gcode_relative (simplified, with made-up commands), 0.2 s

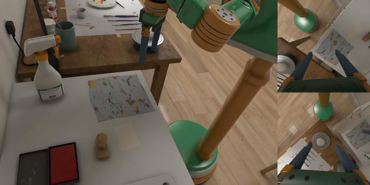R 327 36 1017, 0 0 -100, 0 100 0, 80. L 272 296 917, 0 0 -100, -1 100 0, 80. Camera 78 821 1291, 26 -66 -71, -88 -47 11

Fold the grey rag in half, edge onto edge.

T1 G91 G1 X0.0 Y0.1 Z0.0
T2 G91 G1 X7.2 Y3.4 Z-3.3 A1.2 B0.2 C4.6 S80.0
